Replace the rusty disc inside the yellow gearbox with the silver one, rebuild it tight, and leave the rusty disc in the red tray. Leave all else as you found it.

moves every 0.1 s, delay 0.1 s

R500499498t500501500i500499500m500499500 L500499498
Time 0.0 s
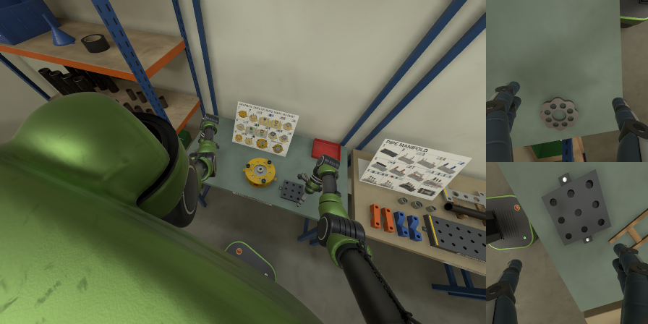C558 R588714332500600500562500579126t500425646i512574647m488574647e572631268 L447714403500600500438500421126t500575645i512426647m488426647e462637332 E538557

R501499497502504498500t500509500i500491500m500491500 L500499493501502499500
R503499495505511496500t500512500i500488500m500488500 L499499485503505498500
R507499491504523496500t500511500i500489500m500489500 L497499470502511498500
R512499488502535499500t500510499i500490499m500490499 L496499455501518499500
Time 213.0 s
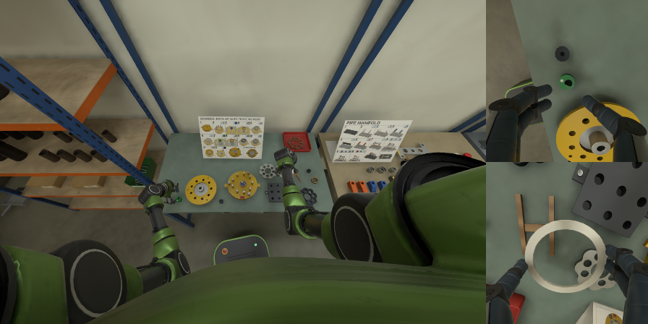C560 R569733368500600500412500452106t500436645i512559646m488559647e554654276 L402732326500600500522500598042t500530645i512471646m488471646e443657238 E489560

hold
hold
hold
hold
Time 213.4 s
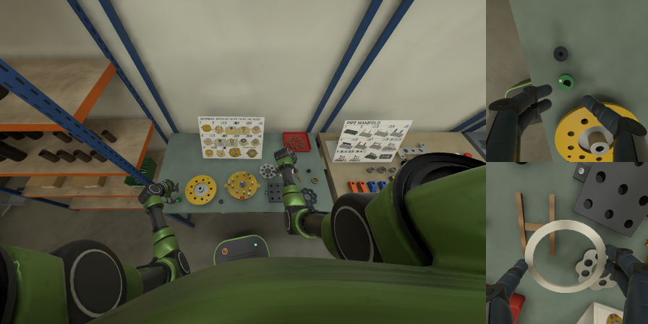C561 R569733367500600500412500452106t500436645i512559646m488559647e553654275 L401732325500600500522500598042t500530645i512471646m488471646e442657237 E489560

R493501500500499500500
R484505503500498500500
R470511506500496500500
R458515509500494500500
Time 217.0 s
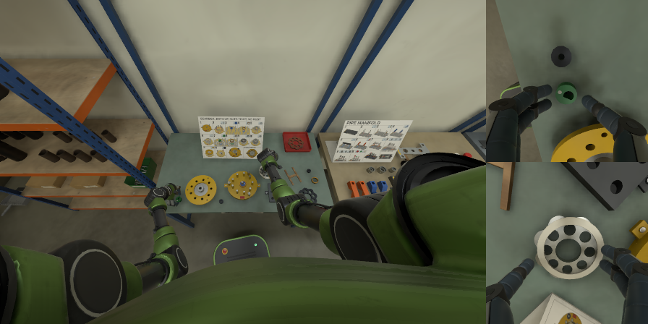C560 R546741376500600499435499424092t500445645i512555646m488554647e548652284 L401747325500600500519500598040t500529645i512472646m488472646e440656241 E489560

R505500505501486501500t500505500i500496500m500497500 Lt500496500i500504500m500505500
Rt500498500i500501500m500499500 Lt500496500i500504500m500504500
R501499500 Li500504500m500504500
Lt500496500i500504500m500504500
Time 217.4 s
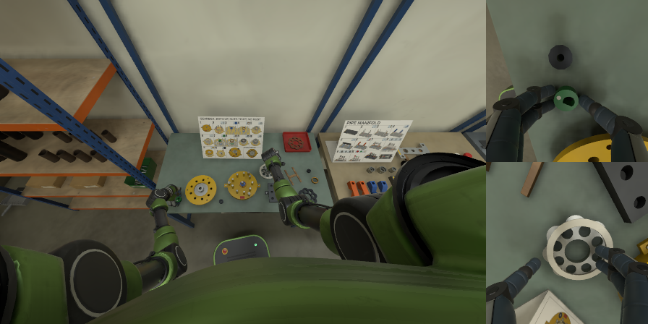C560 R547741377499600499447499415080t500452646i512549647m488550647e549652284 L401749325500600500519500598031t500525645i512476646m488477646e440656241 E489560

Lt500501500i500504500m500499500
Rt500499500 Li500501500m500499500
R500504499 Lt500486495i500510497m500511497
R500512499 Lt500473488i500518493m500521492
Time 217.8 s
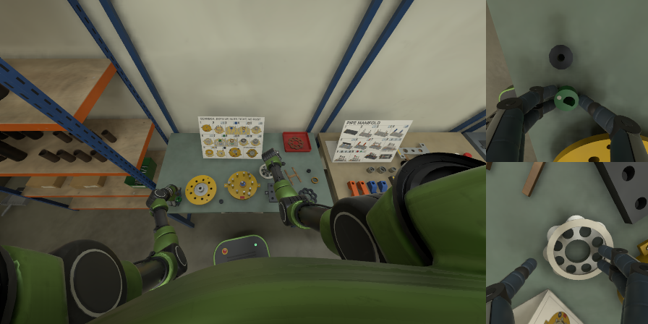C560 R548741378499600500448499415087t500447646i512552647m488551647e549652284 L401749325500600500519500598029t500525645i512478646m488478646e440656242 E489560

R500519499 Lt500477491i500516494m500518494
R500522500 Li500517493m500518493
R501519499500499500500 Lt500478491i500519493m500520493
R501512499 Lm500520492
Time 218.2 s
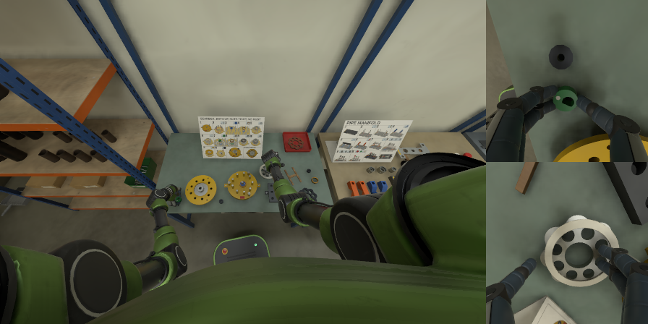C560 R547747378499600499448499415087t500447646i512552647m488551647e549650288 L401749325500600500519500598024t500521644i512479646m488479646e440656242 E489560

Rm500501500 Li500519493
R500503498t500504500i500495500m500496500
Rt500505500
Ri500494500m500495500
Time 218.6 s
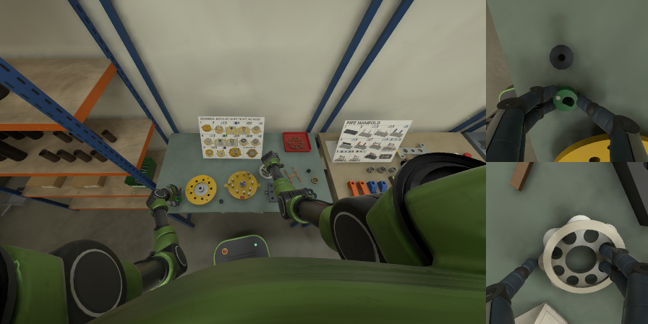C560 R548749378499600500449499414086t500449645i512552646m488552646e549650289 L401749325500600500519500598024t500521644i512479646m488479646e440656242 E489560

Rt500506500m500495500
Rt500506500i500494500m500495500
Rm500494500
Rt500501500i500499500
hold
Rt500509501i500493501m500493501
Rt500525498i500481500m500482500
Rt500539492i500470497m500470497
Rt500542490i500466496m500467496
Rt500541489i500465495m500466495
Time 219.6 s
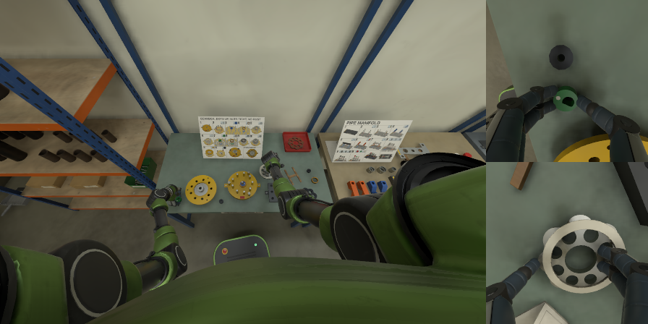C560 R547749378499600500449499414079t500454645i512550646m488550646e549650289 L401749325500600500519500598024t500521644i512479646m488479646e440656242 E489560

Rt500540490i500464495m500465495
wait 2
R501497498
R501490498
R500480498500501500500
R498469498500502500500
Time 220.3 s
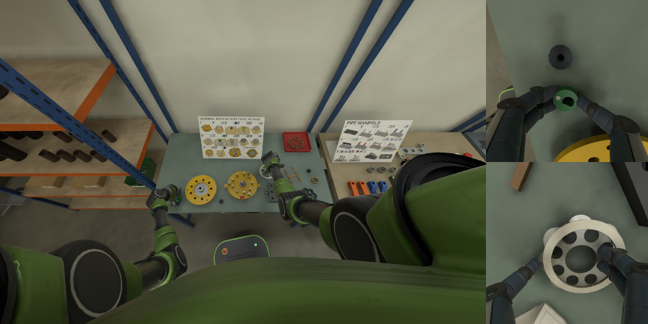C561 R548747377499600499448499414079t500454645i512550646m488550646e549651286 L401749325500600500519500598024t500521644i512479646m488479646e440656241 E489560

R492459494500504500500
R485452488500507500500
R475454482500511500500
R466461476499514500500
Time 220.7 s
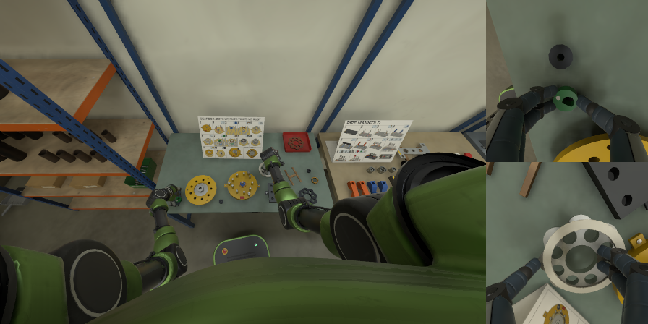C560 R544734375500600500443500418079t500454645i512550646m488550646e549653279 L401749325500600500519500598024t500521644i512479646m488480646e440656241 E489560

R460473472499517500500
R456482470499519501500
R455489468499520501500
R454493468499521501500
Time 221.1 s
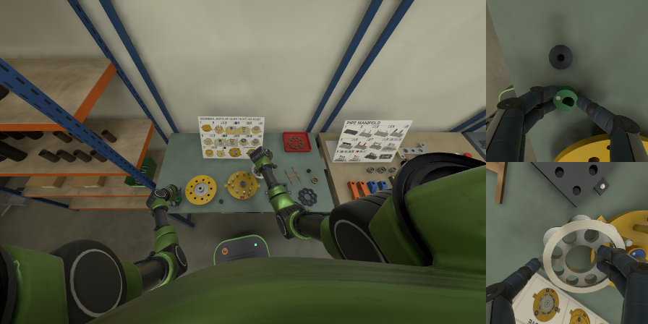C560 R532727367499600500430499429079t500454645i512550646m488550646e547654274 L401749325500600500519500598024t500521644i512479646m488479646e440656241 E489560

R454495467499521501500 Li500520492m500521492
R454496468499521500500
R456498469500520500500
R460501472500518501500
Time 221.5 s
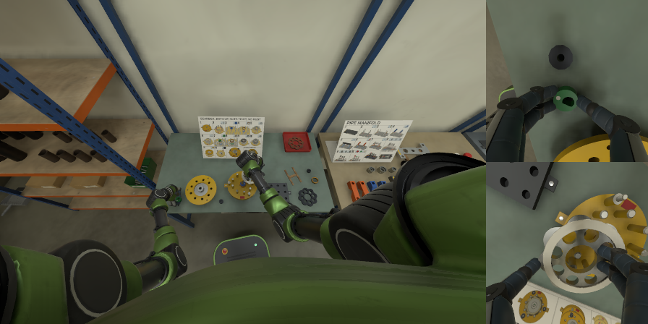C560 R517726357499600500415499447079t500454645i512550646m488550646e544654273 L401749325500600500519500598024t500521644i512479646m488480646e440656241 E489560

R469506478499514501500
R479509485499509501500
R489508492
hold
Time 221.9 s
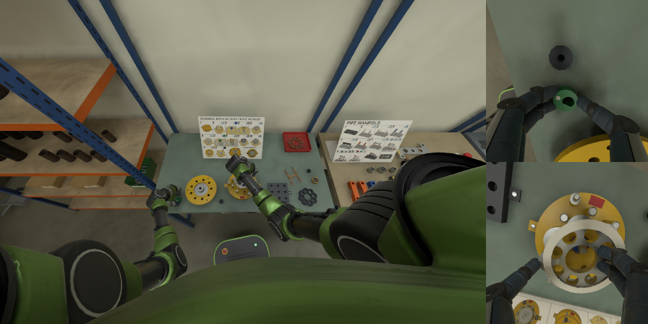C560 R507729350499600500408499461079t500454645i512550646m488550646e539653274 L401749325500600500519500598024t500521644i512479646m488480646e440656241 E489560

R499500498
hold
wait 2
R501503499499500500500
R501508499
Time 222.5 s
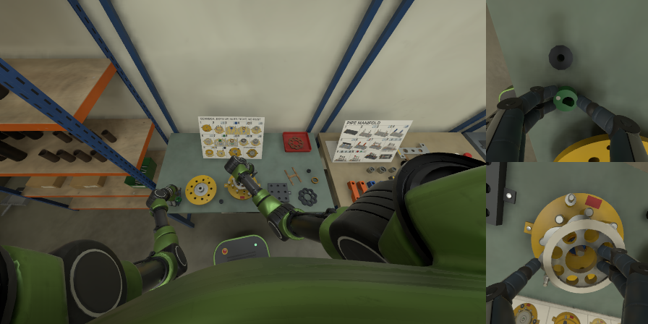C560 R506730350498600500408498461079t500454645i512550646m488550646e539653274 L401749325500600500519500598024t500521644i512480646m488480646e440656241 E489560

R500512499499499500500
R500514499
R500516499
R501517499500500500500
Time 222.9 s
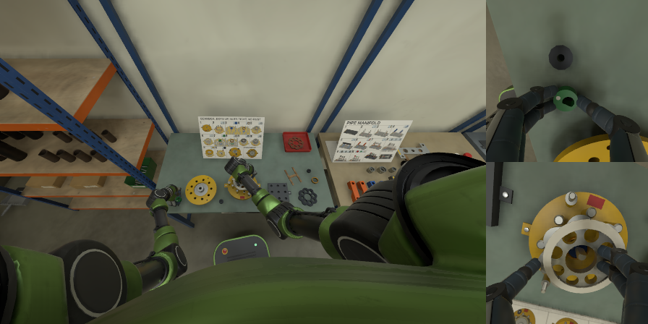C560 R506733350499600499408498461079t500454645i512550646m488550646e538653275 L401749325500600500519500598024t500521644i512479646m488480646e440656241 E489560

R501517499
R501516499 Lt500479492
R500515499
R501513499
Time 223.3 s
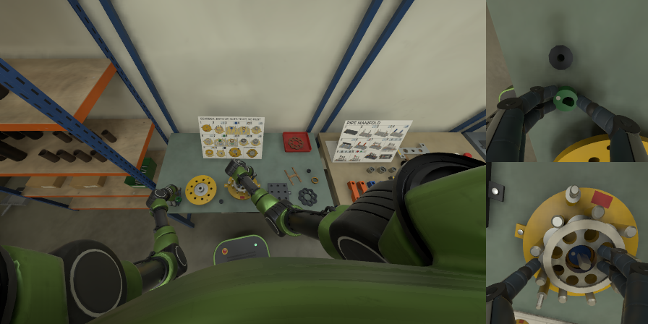C560 R506740350499600499408499461079t500454645i512550646m488550646e536652278 L401749325500600500519500598024t500521644i512480646m488480646e440656241 E489560

R501508499
hold
hold
hold
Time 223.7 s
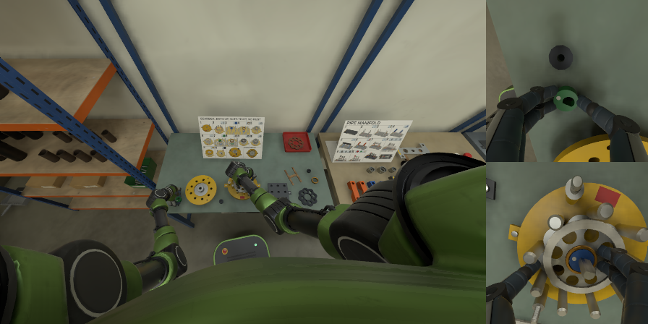C560 R506743350499600499408499461079t500454645i512550646m488550646e536651279 L401749325500600500519500598024t500521644i512480646m488480646e440656242 E489560

R501501499t500531494i500473497m500473497 L501491499
R501500499t500511499i500491500m500491500 L502481500
R501492499t500499500i500501500m500501500 L508467501500502500500
R501482499t500498500i500502500m500502500 L518457504500505500500
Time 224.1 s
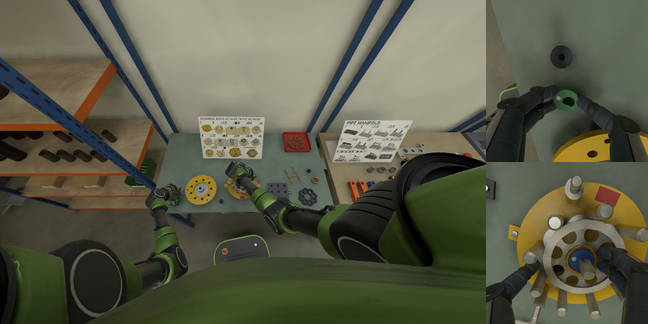C560 R507743350499600499408499461081t500453644i512551646m488551646e536651279 L402744325500600500520500598024t500521644i512480646m488480646e441656240 E489560

R501468500t500497500i500503500m500503500 L536456507500510500500t500476490i500521491m500522491
R503459499t500508501i500494501m500494501 L552462511500515500500t500473489i500524490m500524490
R511461501500502500500t500524498i500482500m500482500 L564473513499519500500t500470486i500526488m500527488
R522466504500505500500t500504501i500496500m500497500 L570482515499521500500t500469485i500527488m500527487
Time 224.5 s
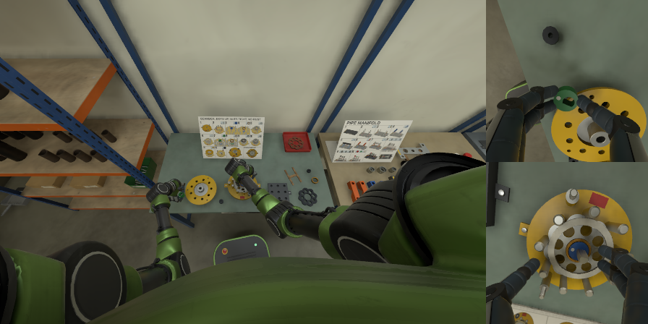C560 R507732350499600499408498461070t500460645i512547647m488546647e539653275 L415732329500600500533500594024t500521644i512480645m488480646e444657235 E489560

R540478510500510500500t500505501i500493500m500494500 L573489516499522500500
R556487514500513499500t500499501i500495500m500495500 L574492517500522499500t500470485
R568496517500516499500i500491500m500491500 L575493517500522499500
R573500518500517499500t500511498i500492499m500492499 L575493516500522499500
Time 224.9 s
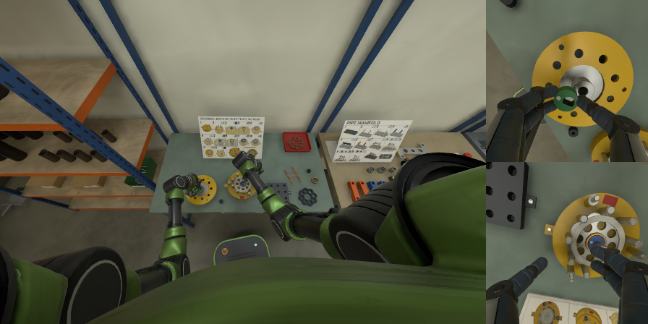C560 R522726354499600499404499473057t500465646i512538647m488538647e544654274 L439729334499600499555501584023t500521644i512480645m488480646e444657236 E489560

R574501518501518499500t500526492i500482496m500482496 L575493516500523500500
R574502518501518499500t500502500i500498500m500497500 L575493517500523500500
R574502518501517499500t500492502i500501501 L574494517500523499500
R574502518501517499500 L574494517500522499500
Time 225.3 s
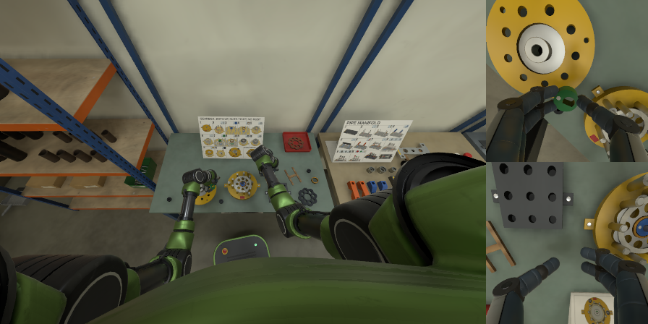C560 R543727360499600499400499490034t500478643i512529645m488528645e547654276 L459727339498600499572502569023t500521644i512480645m488480646e444656240 E489560

R571502517500517499500 L574494516500522499500
R566502516500516499500t500497500 L574494516500522500500
R554501513500513499500 L571497516500521500500
R540500509501509499500 L566501514500520499500
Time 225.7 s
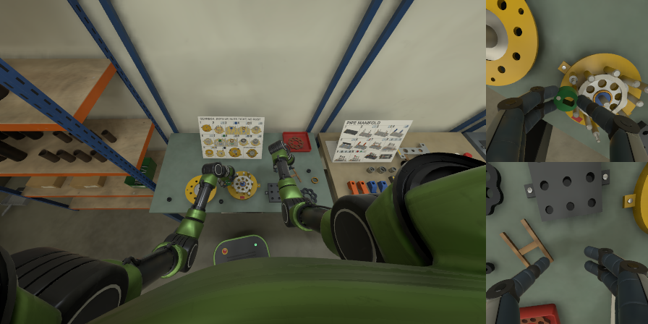C560 R566728365499600499400499509049t500466646i512533647m488532647e551652282 L483725344498600499587503550023t500521644i512480645m488480646e448655251 E489560

R524499505 L550508510500515499500
R511499502501503499500 L533513506500510499500
L516512503
hold
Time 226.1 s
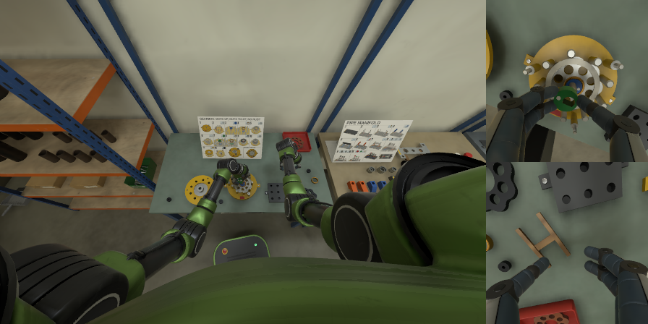C561 R573728367499600500401499515050t500466645i512533647m488532647e553651285 L498728347497600499594503535023t500521644i512480645m488480646e454652261 E489560

L501502499
hold
hold
hold
hold
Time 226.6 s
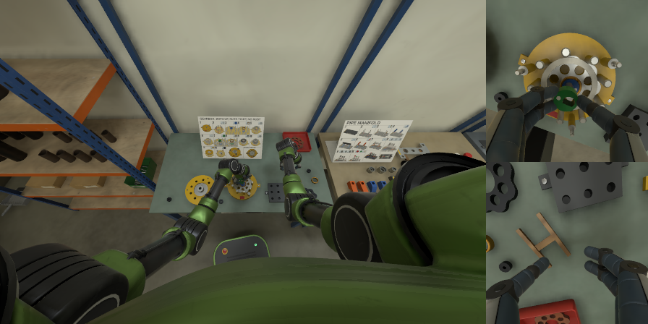C560 R574728367500600500401500515050t500466645i512533647m488532647e554651286 L500730347498600499594502534023t500521644i512480645m488480646e455651263 E489560

L499499499
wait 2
L499504499500502500500
L499508500500503500500
L499513500
L499514500
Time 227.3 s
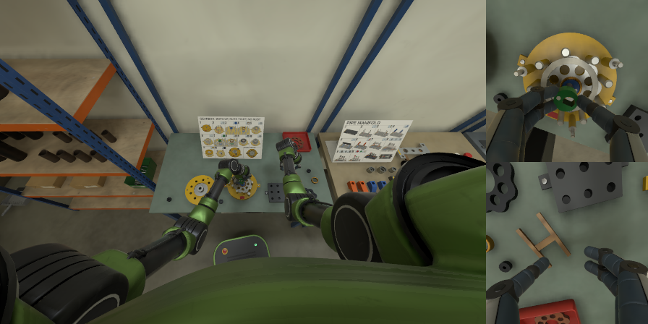C560 R574728367500600500401500515050t500466645i512533647m488532647e554651286 L500731347498600499594502533023t500521644i512480645m488480646e455651264 E489560

L499516499
L499516499
L499515499
L499513499
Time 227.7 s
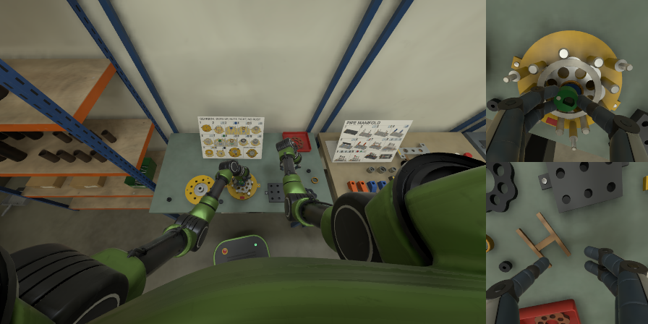C560 R574728367500600500401500515050t500466645i512533647m488532647e554651286 L499736348498600499595502532023t500521644i512480645m488480646e456650266 E489560

L499508499
hold
L499501499
hold
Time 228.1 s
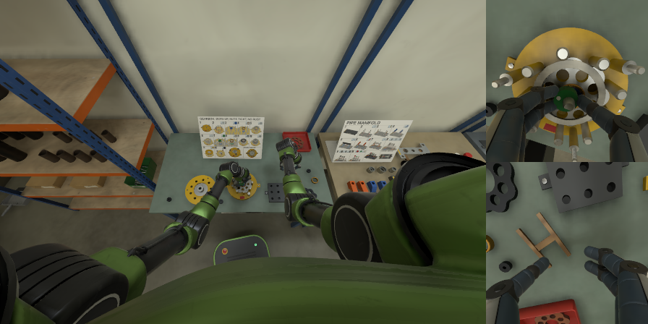C560 R574728367500600500401500515050t500466645i512533647m488532647e554651286 L499739348498600499595502532023t500521644i512480645m488480646e456650267 E489560

hold
hold
R507497497500496500500 Lt500484494i500514495m500514495
R517497495500492500500 L499498499t500501500i500501500m500501500
R535497491500485500500 L499490499t500501500i500499500m500499500
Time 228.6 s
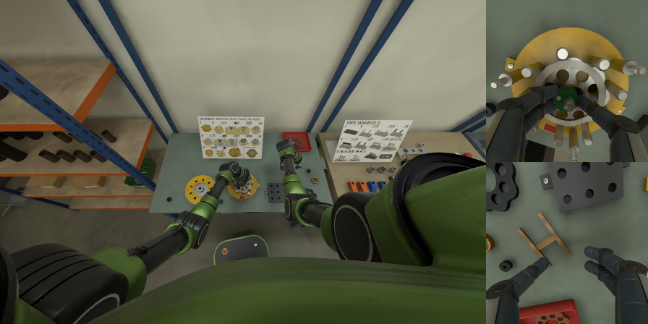C560 R576728367500600500401500512050t500466645i512533647m488532647e554651285 L499740348498600499595502532025t500522644i512480646m488480646e456650267 E489560

R550497488500479500500 L499480499t500502500i500497500m500497500
R562498484500474499500 L499468499t500502500i500496500m500496500
R569499482500471499500 L496461498500501500500t500499500i500500499m500500499
R572502481501470499500 L483464496500503500500t500507500i500492500m500492500
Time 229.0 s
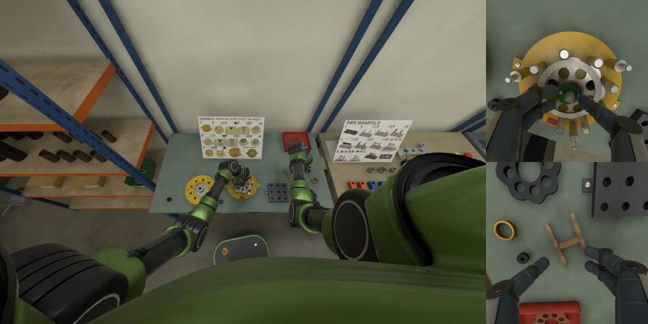C560 R593728362499600499401499486050t500466645i512533647m488532647e558653278 L499731348498600500595502532031t500525644i512477646m488477646e455651264 E489560

R572506482501470499500 L465473493500505500500t500507501
R567516483501472499500 L446486491500507500500t500507501i500492501m500492501
R559526485501475499500 L432497488500509499500t500504501
R542531489501482499500 L424505487500511499500
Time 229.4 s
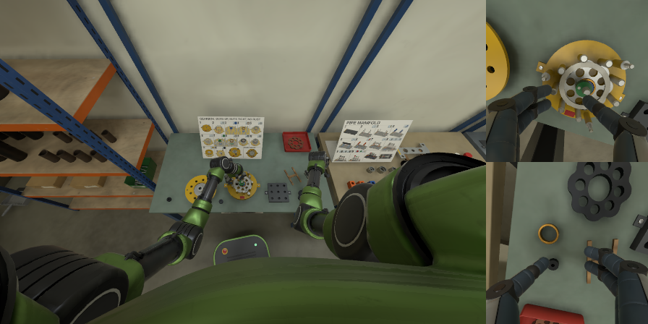C560 R615732358499600499410499455050t500466645i512533647m488532647e563654275 L485725346498600500597502525045t500532645i512469646m488469646e449653258 E489560

R525531493501489499500 L421508487500511499500
R510522496 L420509486500511500500
L420509487500511500500
L422509486500511500500
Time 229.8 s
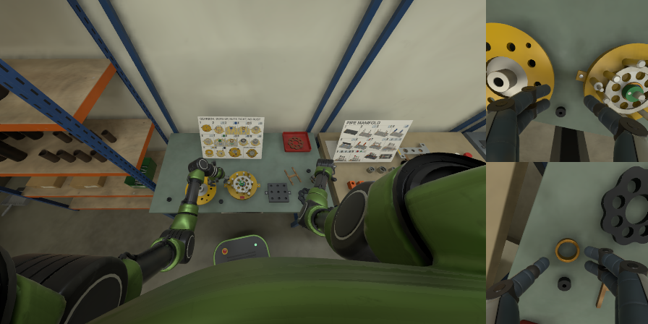C560 R622740356499600499415499447050t500466645i512533647m488532647e566653277 L463727343500600501599500514047t500533646i512469646m488469647e445654255 E489560

L427508487499511500500
L440506489499509500500
R500499499 L455505492499506500500
L473503495
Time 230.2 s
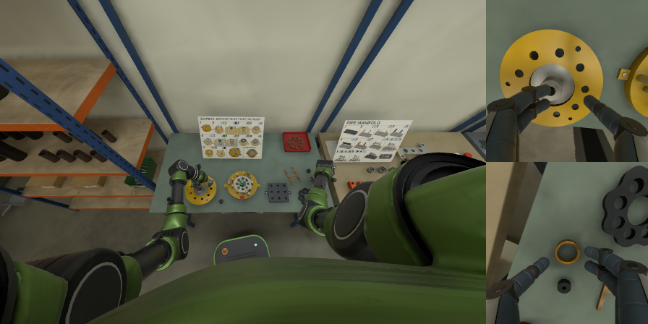C560 R622741356500600500415500447050t500466645i512533647m488532647e567653277 L441730339501600500600499503047t500533646i512469646m488469647e440654256 E489560

L487501498500502501500
hold
hold
hold
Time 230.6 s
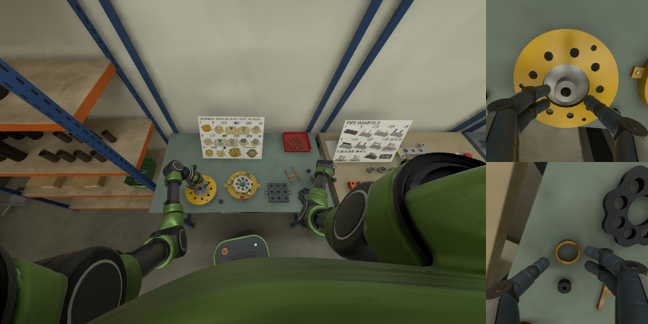C560 R622741356500600500415500447050t500466645i512533647m488532647e567653277 L436731338500600500600500501047t500533646i512469646m488469647e438654257 E489560

R499507499 L499508499
R499514500 L499515498
R499520500 L499521498
R500520500 L500521499
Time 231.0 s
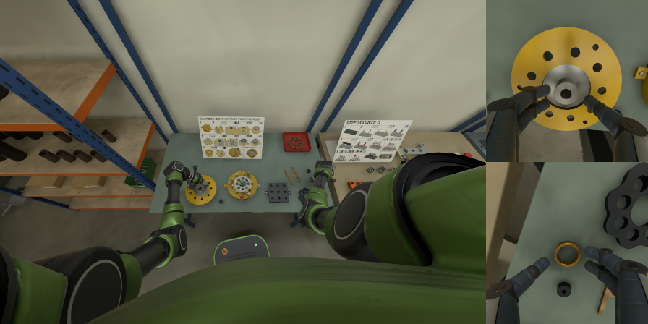C560 R622744356500600500415500447050t500466645i512533647m488532647e567652278 L436734339500600500600500501047t500533646i512469646m488469647e438653258 E489560

R500514499 L500515499
L500508499
hold
Rt500504500i500496500m500496500 Lt500495500i500504500m500504500
